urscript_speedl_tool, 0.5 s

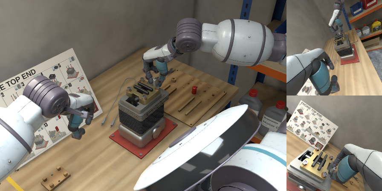R 34 744 968, 0 100 0, -76 0 65, 4, tips 20 40 153, 26 74 155, 9 55 88. L -195 739 717, -1 100 0, -27 0 -96, 12, tips 24 -35 134, 26 -81 136, 9 -54 93. Base. Camera 1786, -1 65 76, 100 1 0

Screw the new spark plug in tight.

speedl(in_tool([0.000, 0.000, 0.000, 0.00, 0.00, 0.00]), a=5) # right
rq_move(255) # right
set_thumb([-0.002, 0.025, -0.001]) # right
set_index([0.007, -0.026, -0.004]) # right
set_middle([0.000, 0.000, 0.000]) # right
speedl(in_tool([0.000, 0.000, 0.000, 0.00, 0.00, 0.00]), a=5) # left
rq_move(229) # left
set_thumb([0.000, 0.000, 0.000]) # left
set_index([0.000, 0.000, 0.000]) # left
set_middle([0.000, 0.000, 0.000]) # left
set_base([0.000, 0.000, 0.000])
